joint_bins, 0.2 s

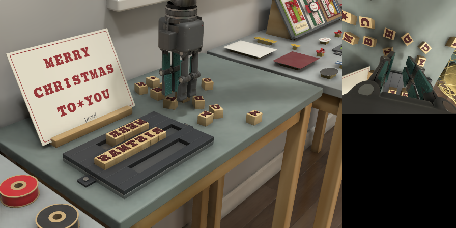R joints 113 15 69 101 -70 -73 -33, 670 119 824, -1 0 -100, -93 -36 1, 31. Torso joints 453. Camera -105 499 1195, 81 -38 -45, -41 -91 2

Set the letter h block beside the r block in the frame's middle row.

126 135 125 118 128 124 114 71 128
